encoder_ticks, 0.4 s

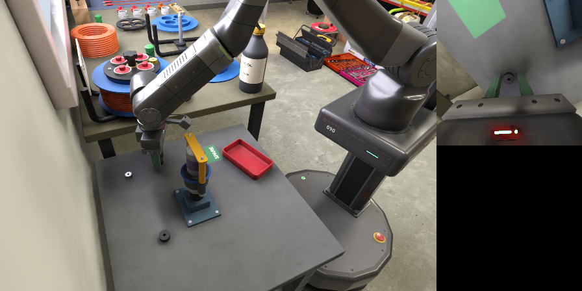R joints 25 70 60 0 50 -166, 607 -325 708, 0 0 -100, 63 78 0, 36. Torso joints 429. Base. Camera 818 179 1265, -47 -55 -69, -78 62 4
2330,2846,2728,2047,2619,159,36,429,0,0,2048

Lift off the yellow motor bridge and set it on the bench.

2308,2755,2778,2050,2657,285,36,429,0,0,2048
